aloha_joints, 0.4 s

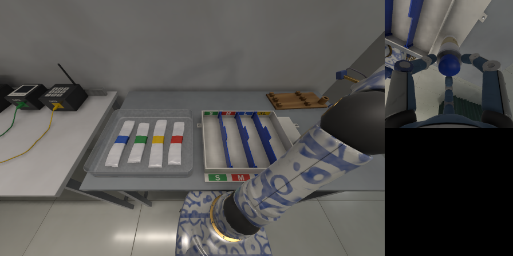R joints 53 19 -2 65 2 97 35, 330 -369 236, 0 3 -100, 0 -100 -3, 56, tips 0 -36 146, 31 18 146, -32 18 147. Torso joints 463. Base. Head 0 52. Camera 16 151 569, 62 0 -78, 0 -100 0
[0.925, 0.334, -0.034, 1.133, 0.028, 1.694, 0.616, 0.39, 0.000, -0.036, 0.146, 0.031, 0.018, 0.146, -0.032, 0.018, 0.147, 0.463, 0.000, 0.000, 0.000, 0.001, 0.900]

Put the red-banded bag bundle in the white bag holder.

[0.898, 0.341, -0.035, 0.960, 0.030, 1.860, 0.648, 0.64, 0.000, -0.055, 0.146, 0.049, 0.028, 0.146, -0.049, 0.027, 0.147, 0.463, 0.000, 0.000, 0.000, -0.002, 0.898]
